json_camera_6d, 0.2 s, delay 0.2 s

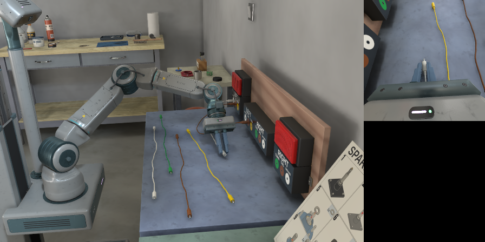R 150 105 1242, 14 93 -34, -98 9 -15, 11. Base. Camera 589, -4 -93 -37
{"arm": {"position": [0.150, 0.105, 1.242], "rotation": [0.105, -0.357, -0.928, -0.985, 0.091, -0.146], "gripper": 0.011}, "base": [0.000, 0.000, 0.000]}

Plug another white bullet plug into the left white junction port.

{"arm": {"position": [0.154, 0.056, 1.260], "rotation": [0.277, -0.382, -0.882, -0.916, 0.174, -0.363], "gripper": 0.000}, "base": [0.000, 0.000, 0.000]}
